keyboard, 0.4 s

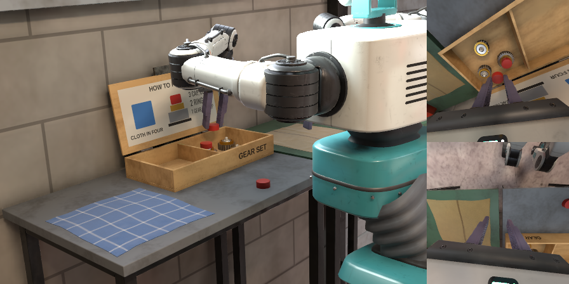R 257 383 1523, -10 98 14, -80 1 -60, 52. L -22 389 1601, -15 94 30, -90 0 -45, 32. Base. Camera 486, -1 27 96, 100 5 0

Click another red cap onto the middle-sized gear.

L> d33 f12 w33 x10
